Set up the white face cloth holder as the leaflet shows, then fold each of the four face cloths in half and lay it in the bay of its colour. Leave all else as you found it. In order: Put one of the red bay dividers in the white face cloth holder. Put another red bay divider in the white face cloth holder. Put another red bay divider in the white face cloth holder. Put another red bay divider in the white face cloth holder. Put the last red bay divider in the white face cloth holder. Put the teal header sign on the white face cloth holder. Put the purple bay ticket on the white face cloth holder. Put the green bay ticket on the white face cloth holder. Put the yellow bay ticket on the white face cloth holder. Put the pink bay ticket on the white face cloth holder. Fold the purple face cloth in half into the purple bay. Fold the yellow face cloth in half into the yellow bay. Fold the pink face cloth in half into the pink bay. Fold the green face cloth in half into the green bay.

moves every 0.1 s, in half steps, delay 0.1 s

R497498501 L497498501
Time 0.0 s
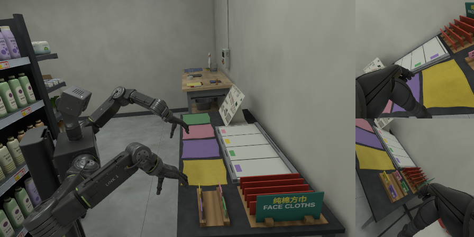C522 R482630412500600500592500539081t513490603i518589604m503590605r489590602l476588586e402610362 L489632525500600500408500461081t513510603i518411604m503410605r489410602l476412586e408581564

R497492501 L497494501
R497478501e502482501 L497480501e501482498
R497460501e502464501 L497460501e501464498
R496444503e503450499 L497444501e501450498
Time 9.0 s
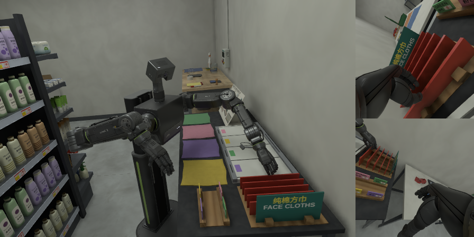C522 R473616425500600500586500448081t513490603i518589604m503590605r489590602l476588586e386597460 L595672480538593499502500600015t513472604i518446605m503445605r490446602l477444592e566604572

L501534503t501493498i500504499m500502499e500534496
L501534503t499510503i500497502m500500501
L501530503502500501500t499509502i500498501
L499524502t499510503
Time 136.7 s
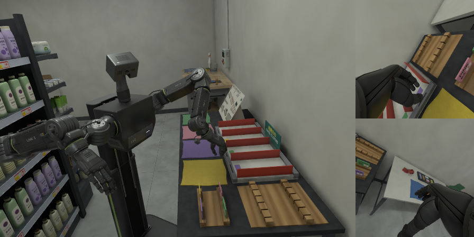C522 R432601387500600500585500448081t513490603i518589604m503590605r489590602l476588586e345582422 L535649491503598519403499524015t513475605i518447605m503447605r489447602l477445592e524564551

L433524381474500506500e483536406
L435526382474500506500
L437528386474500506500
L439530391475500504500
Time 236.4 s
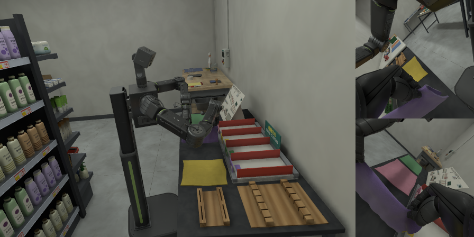C522 R543652593500600503506497600000t513527604i518539604m504538604r490538603l477540592e510625505 L497652596500600499506501600000t512468605i518456606m503456606r489461602l476460592e491597692

R530462487e515458497 L528464486
R536476488500498500500e514470503 L535478485
R545484488 L543486485500498500500
R551490490501498498500 L550490484500496500500
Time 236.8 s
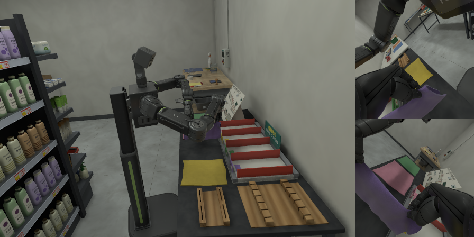C522 R548645591500600502506498600000t513527604i518539604m504538604r490538603l477540592e512618504 L502644593500600499506501600000t512468605i518456606m503456606r489461602l476460592e493594689

R559492489501498498500e517484519 L557492483
R564492487501498498500e521474521 L564492483
R573494488 L573494483498498499500
R580494487501498498500e526474535 L580494483498496499500
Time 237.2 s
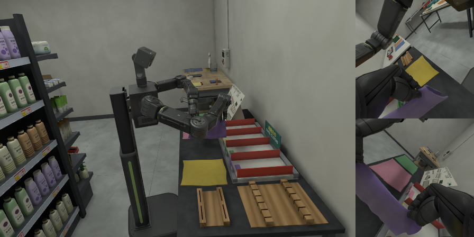C522 R557643589500600503505497600000t513527604i518539604m504538604r490538603l477540592e515615507 L511643591500600499505501600000t512468605i518456606m503456606r489461602l476460592e495594685

R587496486501496498500e530472544 L588496482
R589496487e532468550 L590496481500496500500
R582496488e531468551 L582498484
R566496488e525476546 L567498487
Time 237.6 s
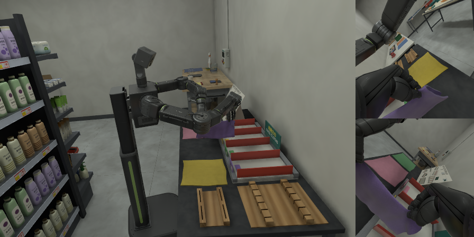C522 R571643587500600504503496600000t513527604i518539604m504538604r490538603l477540592e519611512 L525642588499600499503501600000t512468605i518456606m503456606r489461602l476460592e499596679

R541496493e518482533 L541498493
hold
hold
R499498502
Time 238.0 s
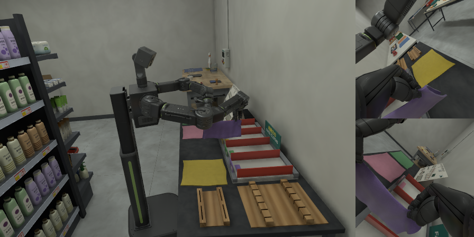C522 R580643585500600504502496600000t513527604i518539604m504538604r490538603l477540592e522608518 L534642586499600499503501600000t512468605i518456606m503456606r489461602l476460592e501597674

hold
hold
hold
hold
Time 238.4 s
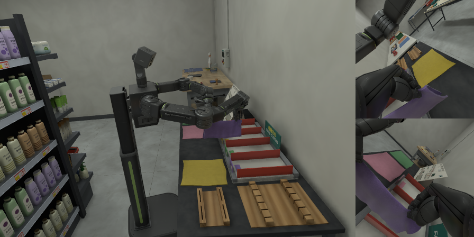C522 R580643585501600504503496600000t513527604i518539604m504538604r490538603l477540592e522607518 L534642586499600499503501600000t512468605i518456606m503456606r489461602l476460592e501597674

hold
hold
hold
hold
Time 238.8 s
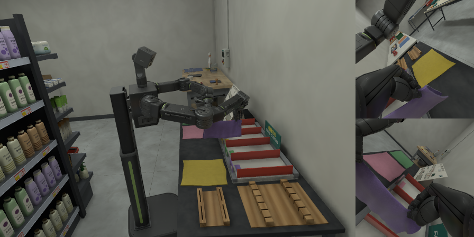C522 R580643585501600504503496600000t513527604i518539604m504538604r490538603l477540592e522607518 L534642586499600499503501600000t512468605i518456606m503456606r489461602l476460592e501597674

hold
hold
hold
hold
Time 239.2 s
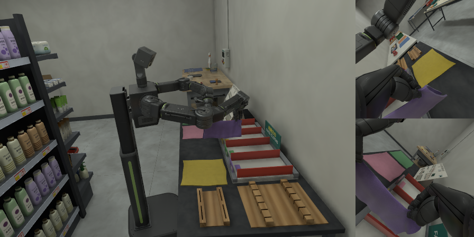C522 R580643585501600504503496600000t513527604i518539604m504538604r490538603l477540592e522607518 L534642586499600499503501600000t512468605i518456606m503456606r489461602l476460592e501597674

hold
hold
hold
B501497500
B502491500
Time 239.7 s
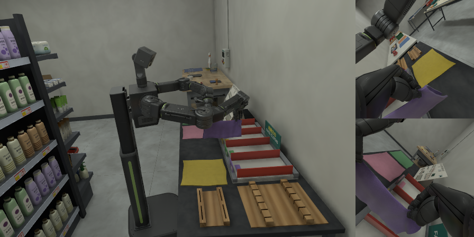C522 R580643585501600504503496600000t513527604i518539604m504538604r490538603l477540592e522607518 L534642586499600499503501600000t512468605i518456606m503456606r489461602l476460592e501597674

R498498499500498500500 B504481501
B506471501
B509462501
B511455501
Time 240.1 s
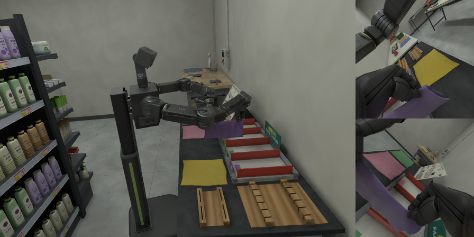C522 R583642579501600503502497600000t513527604i518539604m504538604r490538603l477540592e525607511 L537642580500600499502501600000t512468605i518456606m503456606r489461602l476460592e504597667

L500500496 B512449502
B512444502
B513440502
B514438501
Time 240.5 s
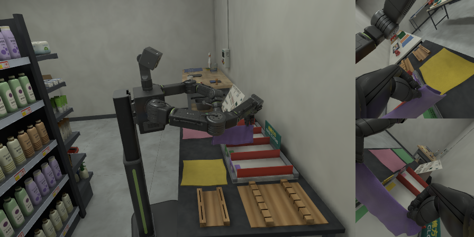C522 R593643559500600503501497600000t513527604i518539604m504538604r490538603l477540592e535607492 L547643560499600499502501600000t512468605i518456606m503456606r489461602l476460592e513597647

B515438501
B514439502
B513442502
B512446502
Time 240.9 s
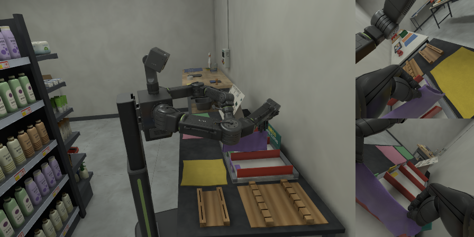C522 R605643535500600504501496600000t513527604i518539604m504538604r490538603l477540592e547607467 L559643535499600499501501600000t511468605i518456606m503456606r489461602l476460592e524597623

B511451501
B510457501
B508465501
B506474501
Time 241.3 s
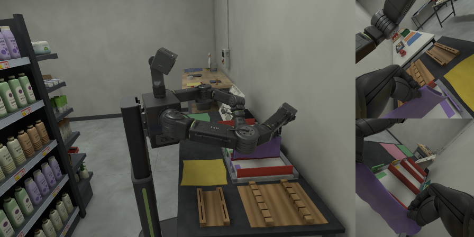C522 R615643515500600504500496600000t513527604i518539604m504538604r490538603l477540592e557607448 L569642515499600499501501600000t511468605i518456606m503456606r489461602l476460592e534597603

B504484500
B502493500
hold
hold
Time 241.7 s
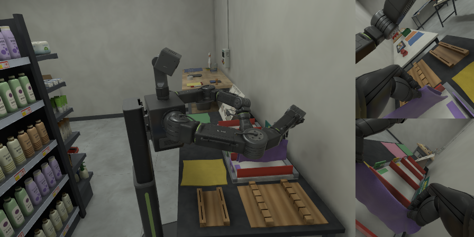C522 R619643508500600504500496600000t513527604i518539604m504538604r490538603l477540592e561607441 L572643508499600499501501600000t511468605i518456606m503456606r489461602l476460592e537597596

hold
hold
hold
R497498501
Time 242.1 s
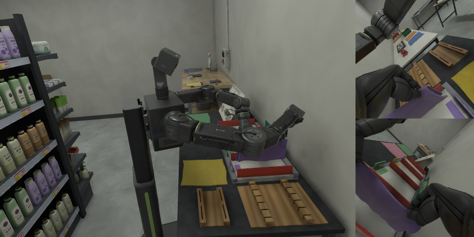C522 R618642509500600504500496600000t513527604i518539604m504538604r490538603l477540592e561607441 L572642509499600499501501600000t511468605i518456606m503456606r489461602l476460592e537597596

hold
hold
hold
hold
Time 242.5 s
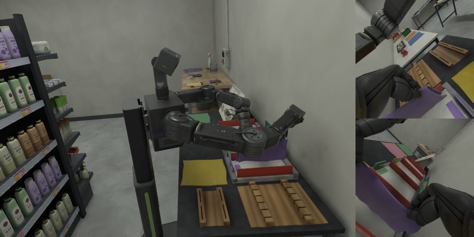C522 R618642509500600504500496600000t513527604i518539604m504538604r490538603l477540592e561607441 L572642509499600499501501600000t511468605i518456606m503456606r489461602l476460592e537597596

hold
hold
hold
hold
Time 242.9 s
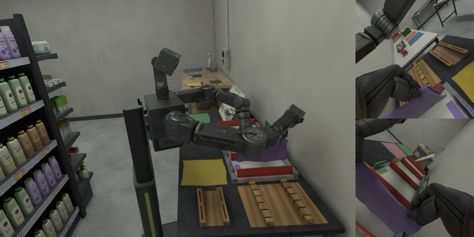C522 R618642509500600504500496600000t513527604i518539604m504538604r490538603l477540592e561607441 L572642509499600499501501600000t511468605i518456606m503456606r489461602l476460592e537597596

hold
hold
hold
hold
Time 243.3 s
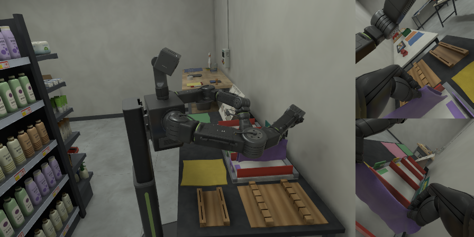C522 R618642509500600504500496600000t513527604i518539604m504538604r490538603l477540592e561607441 L572642509499600499501501600000t511468605i518456606m503456606r489461602l476460592e537597596

hold
hold
hold
hold
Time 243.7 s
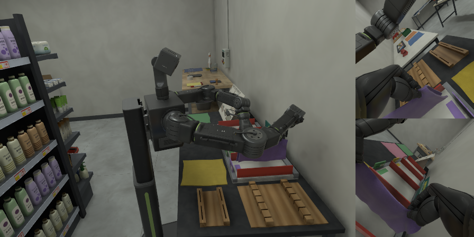C522 R618642509500600504500496600000t513527604i518539604m504538604r490538603l477540592e561607441 L572642509499600499501501600000t511468605i518456606m503456606r489461602l476460592e537597596

hold
hold
R499498493 L499498493
R501498482 L501498482
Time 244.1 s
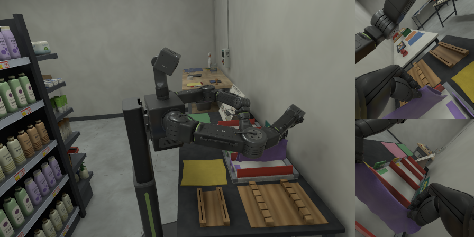C522 R618642509500600504500496600000t513527604i518539604m504538604r490538603l477540592e561607441 L572642509499600499501501600000t511468605i518456606m503456606r489461602l476460592e537597596

R505500466e499492490 L505500466
R506500455500502500500e496486482 L506500455
R507500449e494484478 L506502448501502498500
R506502448e493494480 L504502447
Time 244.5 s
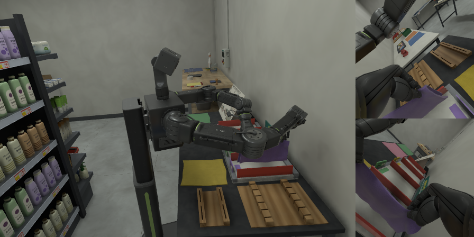C522 R619643505500600504500496600000t513527604i518539604m504538604r490538603l477540592e561606438 L573643504499600499501501600000t511468605i518456606m503456606r489461602l476460592e539597592

R503504449500502500500 L501502448
R499508452 L500506450501500498500
R497516455 L498516453
R498528462 L497526460
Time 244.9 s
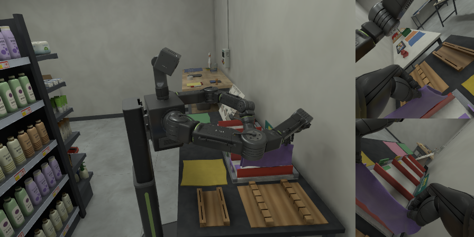C522 R621644496500600504501496600000t513527604i518539604m504538604r490538603l477540592e559606434 L574643496500600500502500600000t511468605i518456606m503456606r489461602l476460592e541597584

R496540475 L495538472
R498548487 L497548485
R497548501 L496550498
R498546512500500500500 L497548510
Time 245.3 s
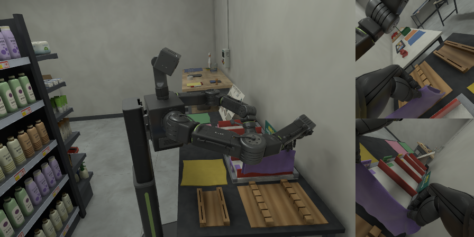C522 R621649491500600504502496600000t513527604i518539604m504538604r490538603l477540592e557608432 L574649490500600500502500600000t512468605i518456606m503456606r489461602l476460592e542600578

R496536528503500499500 L497538526e497520514
R497526539504500500500 L498530540e495510529
R498516549507500499500e511510529 L497518551e494506540
R497510555 L499510556
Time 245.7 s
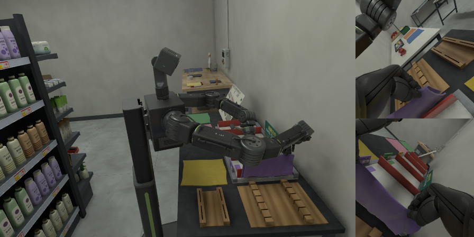C522 R621656494500600505501495600000t513527604i518539604m504538604r490538603l477540592e557612434 L574656493500600500502500600000t511468605i518456606m503456606r489461602l476460592e541604580

R499508556507500499500 L498508558
R498510554507500499500 L499510556
R497516551507502499500 L498516554
R498520549507502499500 L499522552
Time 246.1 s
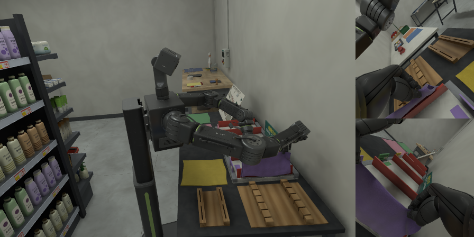C522 R621658503500600509501491600000t513527604i518539604m504538604r490538603l477540592e559613438 L574658502500600500502500600000t511468605i518456606m503456606r489461602l476460592e539605588

R497526546507500499500 L498528549
R498530545508500498500 L497532546
R497534539508500498500 L497534542
R498538538507500499500 L498538538
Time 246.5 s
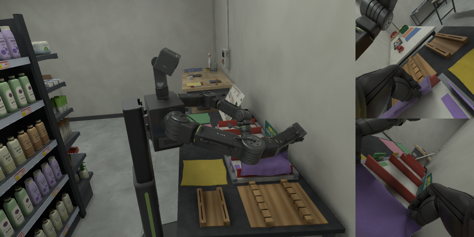C522 R621662510500599513502487599000t513527604i518539604m504539605r490538603l477540592e560616443 L575662509500600500502500600000t511468605i518456606m503456606r489461602l476460592e537608594

R498540533507500499500 L497542535
R497544530507500499500 L497544530e491520513
R496538523 L497540526
R498532517504500500500 L499532518
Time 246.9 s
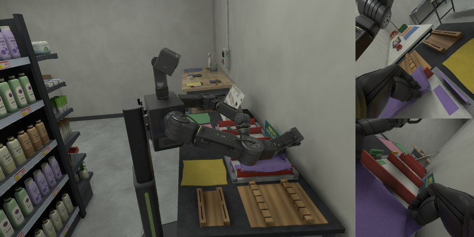C522 R621669516500599517502483599000t513527604i518539604m504539605r490538603l477540592e560621448 L574669515500600500502500600000t511468605i518456606m503456606r489461602l476460592e535612598

R497520510 L499522511
hold
hold
hold
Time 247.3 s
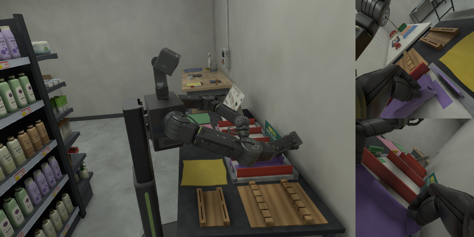C522 R621673518500598519502481598000t513528604i518539604m504539605r490538603l477540592e560623450 L575673517500600500502500600000t512468605i518456606m503456606r489461602l476460592e534613598

hold
hold
hold
hold
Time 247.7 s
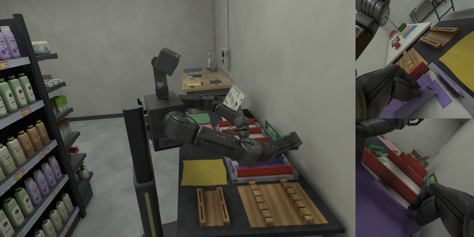C522 R621673518500598519502481598000t513528604i518539604m504539605r490538603l477540592e560623450 L575673517500600500502500600000t512468605i518456606m503456606r489461602l476460592e534614598

R497502505501500498500 L495502504
R496508507503500499500 L495508509
R497516514504500500500 L496516516
R497520519504500500500 L497522521
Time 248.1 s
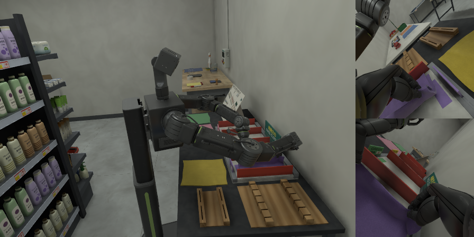C522 R621674519500598519502480598000t513528604i518539604m504539605r490538603l477540592e560624451 L575674518500600500502500600000t512468605i518456606m503456606r489461602l476460592e534614599

R495522525505500498500 L498524524
R495522525505502498500 L497524526
R496522528507502499500 L496522528
R496520528507502499500 L497520530
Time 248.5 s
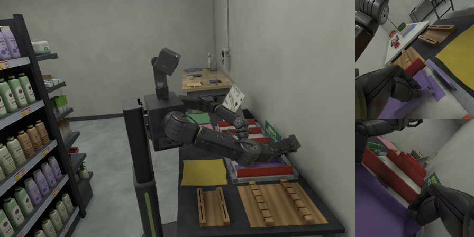C522 R621677522500597522502478597000t513528604i518539604m504539605r490538603l477540592e559626454 L574678521500600500502500600000t512468605i518456606m503456606r489461602l476460592e532616600

R497518530508500498500 L497518530
R496514532510500499500 L499516531
R496512528 L498512529
R497508521506500501500 L498508524
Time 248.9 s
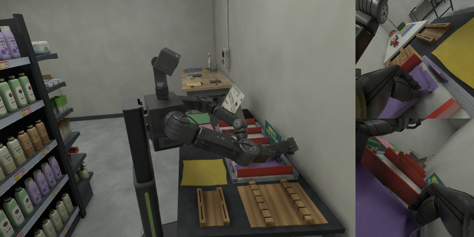C522 R621681527501596527502473596000t513528604i518539604m504539605r490538603l477540592e559628458 L574681526500600500502500600000t511468605i518456606m503456606r489461602l476460592e530618603

R498504512503500499500
L498502508
R496498503
hold
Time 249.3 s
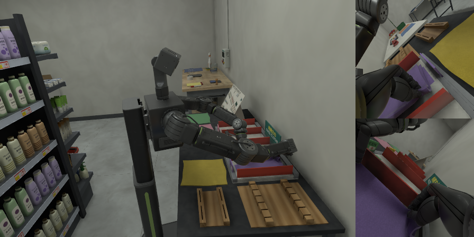C522 R621682530501596529502471596000t513528604i518539605m504539605r490538603l477540592e559629462 L574682529500600500502500600000t512468605i518456606m503456606r489461602l476460592e529619605

hold
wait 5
Rt503526488i497485492m500494496r500501500l499501500 Lt505468483i498519491m501509494r500499500l500499500
Rt501515495i499497498m499503499r499509501l498507501 Lt503483492i499505498m501502497r500493500l499494501
Rt500502500i500510501m498510501r499512500l499514500 Lt502501498i500494499m501492499r500488500l500486500
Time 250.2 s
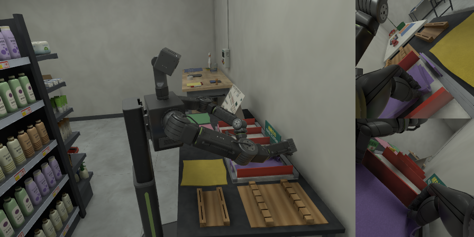C522 R621682530501596529502471596000t513528604i518539605m506539605r490539603l477540592e559629461 L575682529500600500502500600000t511468605i518455606m502455606r489461602l476460592e529619605

Rt499496501i500514501m499513501r500512500l500514500 Lt501508499i500490499m501490499r500487500l500485500
Rt500494501i499515500m499513500 Lt501510500i500489499m501491500
Rt500494501i499509500r501506499l501505499 Li500492499m500495500r500494500
Ri500503500m499504500 Lt500503500i500498500m500499500l501498500
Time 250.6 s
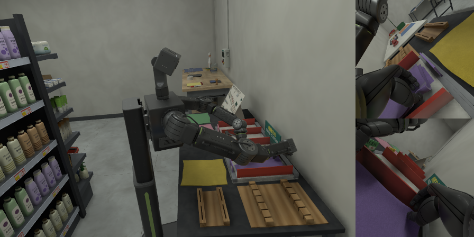C522 R621682530501596529502471596016t513525604i518555605m504553605r489552603l476555592e559629461 L575682529500600500502500600017t512475604i518445605m504445605r489447602l476444592e529619605

Rt500499500i500499500m500501501
R496498500m500501501l500501500
Ri500499500 Li500501500
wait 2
R496484498 L498486499
R496468495 L496470498
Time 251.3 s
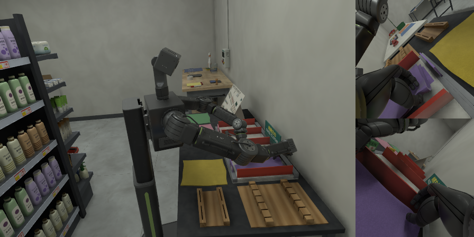C522 R621682530501596529502471596018t513524604i518555605m503555605r490555602l477557591e559629461 L575682529500600500502500600019t512476604i518445605m503445605r489445602l477443592e529619605

R494444494 L495446497e507466508
R489428494 L490430497
R483430493497500501500 L484430496
R476444494495502502500 L476442494500502500500
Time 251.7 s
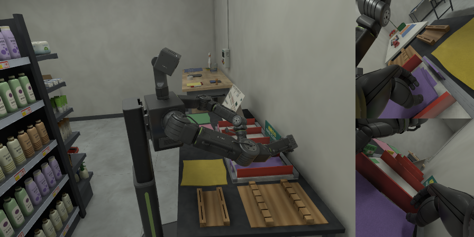C522 R620675529501596529502471596019t513524604i518555605m503555605r490555602l477557591e559627457 L574676529500600500502500600019t512476604i518445605m503445605r489445602l477443592e530615606

R467460493490502501500 L467460493
R458474493488502500500e497476455 L460474494499504502500
R448480490486504501500 L449480493499504502500
R439486487486504501500 L440484492499504502500
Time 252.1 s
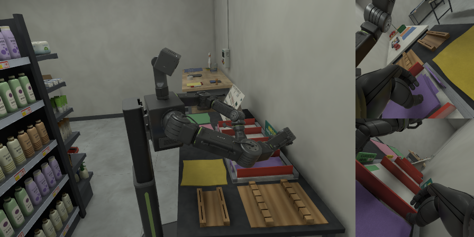C522 R616668528501597525503475597019t513524604i518555605m503555605r490555602l477557591e559624449 L570668528500600500503500600019t512476604i518445605m503445605r489445602l477443592e529610609

R428488486485504503500 L430488491500504500500
R419490485485504503500 L421490491500506500500
R409490482485504503500 L412492490e485490524
R401492480486502501500 L403492490497504501500e485486524
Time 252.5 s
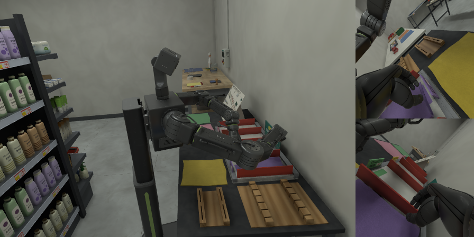C522 R606666525501599516506484598019t513524604i518555605m503555605r490555602l477557591e558620440 L560666526500600500505500600019t512476604i518445605m503445605r489445602l477443592e527609612

R392494477486502501500 L392494489497504501500
R387496477485502503500 L386496487499504502500
R397498480487502502500 L395496488499504502500
R414498482489502503500 L414498491499504502500
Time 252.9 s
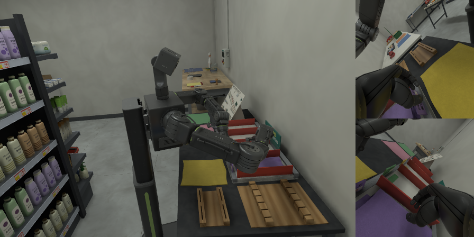C522 R590665521501600508507492599019t513524604i518555605m503555605r490555602l477557591e554617430 L544665524500600499507501600019t512476604i518445605m503445605r489445602l477443592e525607616

R444498490 L444498494
hold
hold
hold
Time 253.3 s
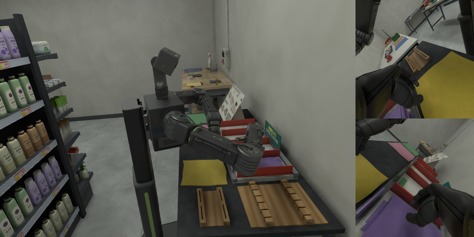C522 R579665519500600504509496600019t513524604i518555605m503555605r490555602l477557591e552616426 L533665523500600499509501600019t512476604i518445605m503445605r489445602l477443592e524607618

R496500500
hold
hold
B496501500
